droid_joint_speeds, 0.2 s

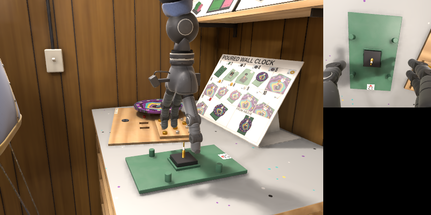R joints 122 44 -119 126 -71 14 77, 619 -224 98, 1 1 -100, -3 100 0, 149, tips 0 -87 177, 15 84 178, -15 84 178. Torso joints 558. Camera 384 -804 337, 29 92 -27, 95 -30 0

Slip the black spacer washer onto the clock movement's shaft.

[-0.05, -0.37, 0.15, 0.07, 0.12, 0.04, 0.52, 0.15, 0.000, 0.016, 0.002, 0.000, -0.022, 0.003, 0.000, -0.027, 0.003, 0.001]
